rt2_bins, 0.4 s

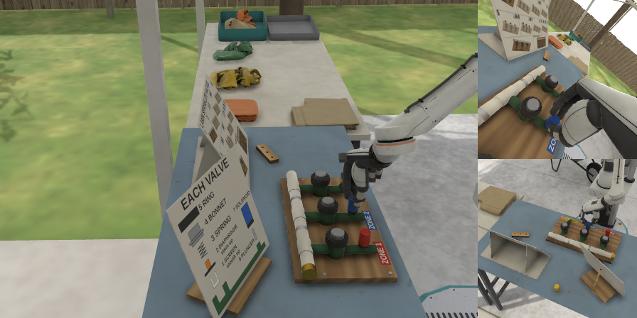R 592 43 951, 1 0 -100, 11 -99 0, 20, tips 21 45 176, 34 86 178, 9 86 177, -14 60 79, -31 60 72. Base. Camera 887 1140 1723, 2 -86 -51, -100 -2 -1

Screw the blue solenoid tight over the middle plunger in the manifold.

0 131 123 129 128 128 127 245 128 126 128 128 129 129 128 129 129 128 128 128 128 128 128 128 128 128
